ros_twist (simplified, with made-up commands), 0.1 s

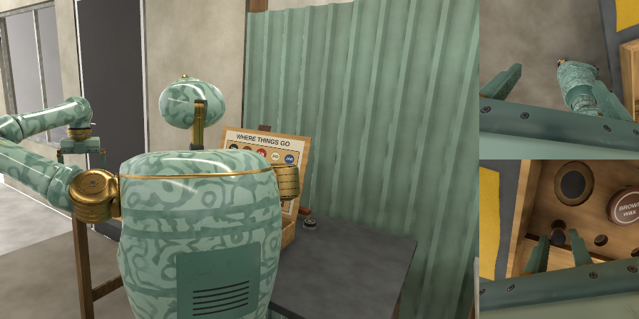R 564 -128 64, 1 -1 -100, -39 -92 0, 32. L 449 307 289, 0 0 -100, 0 -100 0, 110. Base. Camera -672 169 599, 91 -34 -23, -34 -94 4

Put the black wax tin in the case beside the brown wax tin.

right_twist: {linear: {x: 0.000, y: 0.004, z: 0.080}, angular: {x: 0.00, y: 0.00, z: 0.00}}
right_gripper: {position: 0.032}
left_twist: {linear: {x: -0.006, y: 0.000, z: 0.073}, angular: {x: 0.00, y: 0.00, z: 0.00}}
left_gripper: {position: 0.110}
cmd_vel: {linear: {x: 0.000, y: 0.000}, angular: {z: 0.00}}
